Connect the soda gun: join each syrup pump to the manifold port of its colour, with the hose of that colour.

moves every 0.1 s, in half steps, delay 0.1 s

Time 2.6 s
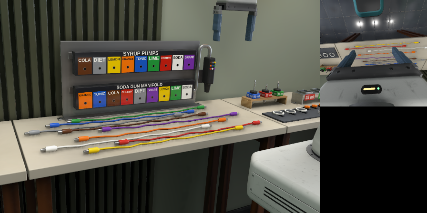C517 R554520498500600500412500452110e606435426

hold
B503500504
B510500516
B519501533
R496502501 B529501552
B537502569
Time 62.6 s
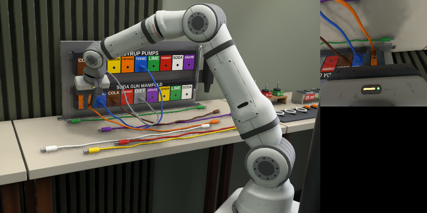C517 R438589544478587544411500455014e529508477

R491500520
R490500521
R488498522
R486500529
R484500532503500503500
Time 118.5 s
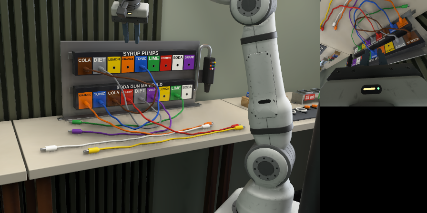C517 R478528533503588547400499509024e556495463

R546574473501534499500
R553586469501540499500
R558596468501542499500
R559596466500544500500
R559596466500544500500
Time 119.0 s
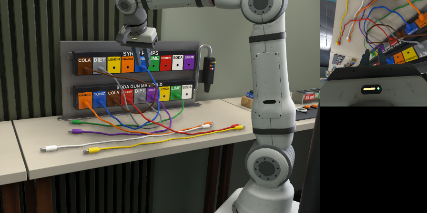C517 R490548526519587545408499540024e562494459

R558596465501544499500
R559596463501544499500
R558594465500544500500
R559594466500542500500
R555590468500540500500
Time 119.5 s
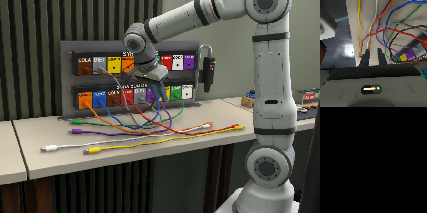C517 R506575517536587535432499573024e564494459

R545574472501534499500
R533554480499526499500
R517528489499514499500
hold
hold
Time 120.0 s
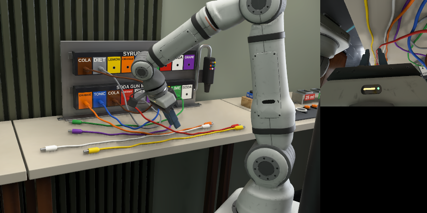C517 R517593511545586524454500589024e561494460

hold
R500500500
hold
R500504500
R499524501
R500546503
R501552501
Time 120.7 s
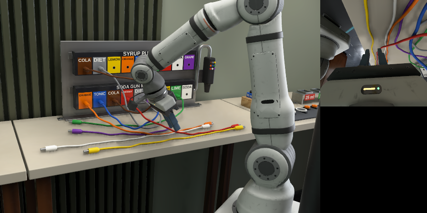C517 R516598511545586524454500589024e558495462

R501542501501500501483
R500524500
hold
R500500500499500501500
R499500501
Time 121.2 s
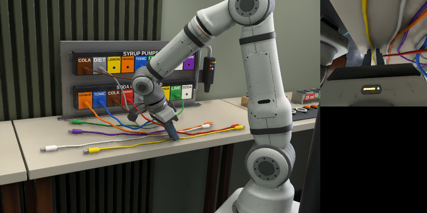C517 R517604511545586523454499589005e555496463

hold
R500500500500500500497
hold
R501500501
R515498508500500500507
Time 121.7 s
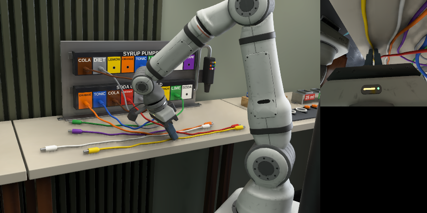C517 R517604511545586523455500589004e555496464

R532496514
R539496515
R539496515
R536496515
R534500512501500499511
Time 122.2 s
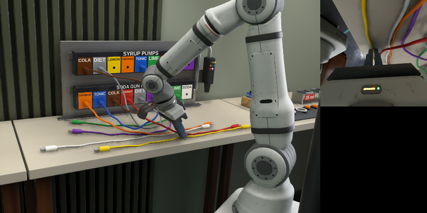C517 R525603515545587523455500589005e560495463

R520500506
R507500502500500500500
hold
R503496503500500500507
R517472509
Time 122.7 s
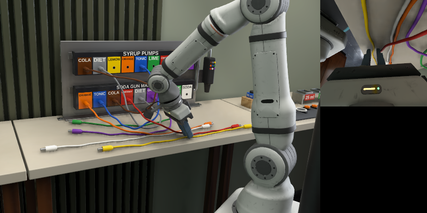C517 R529603516545586523455499589020e563494462

R538452519
R570458533
R596476547
R612486554
R614492557
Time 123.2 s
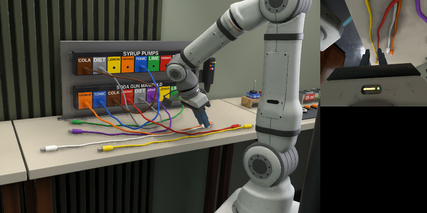C517 R546594525544587523455499589023e573493456

R614494557
R616494556
R616494556
R612494557
R595496548
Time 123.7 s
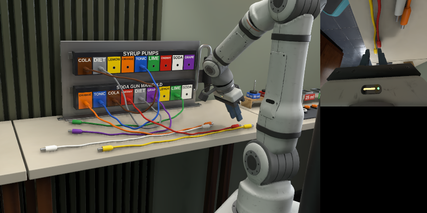C517 R580592542544587523455499589023e577493453

R571498535
R538498519
hold
R500500500500500500500
R500500500
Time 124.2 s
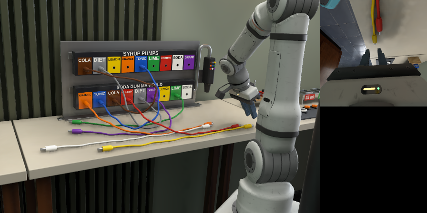C517 R589592547545586524455499589023e577493455

hold
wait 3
R499500501
hold
hold
hold
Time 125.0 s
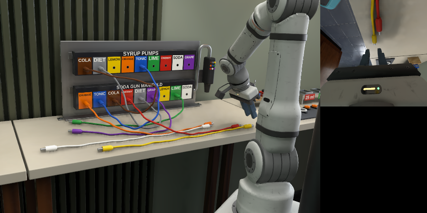C517 R589592547545586523455499589023e577493455

R489526503
R480550502500502500500
R483554502
R493542501
R500524500
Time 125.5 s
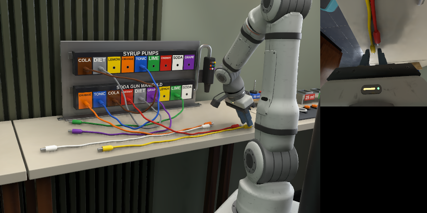C517 R586601547545586523456499590023e575493461

R500508500
hold
R500500500500500500477
hold
hold
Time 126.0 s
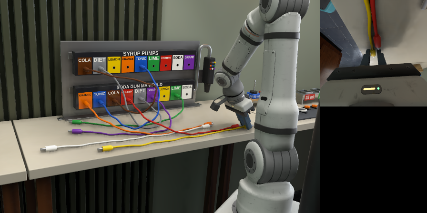C517 R586603547545586523455499590015e575493464

hold
hold
hold
R493466504500494500500
R481432509501486499500
R458420517503470497500
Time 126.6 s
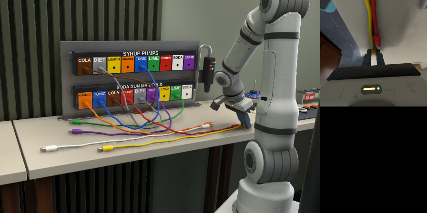C517 R586601548545586524454499589014e575493462

R437424527503454494500
R428426529503446494500
R427428530504446496500
R427438533503446497500
R424448533503446497500
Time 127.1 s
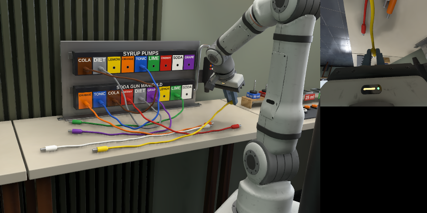C517 R570580554535584543423500563014e578493449

R423464532503444500500
R420480532501444501500
R417498532499446501500
R416512533497446500500
R414528534494444500500
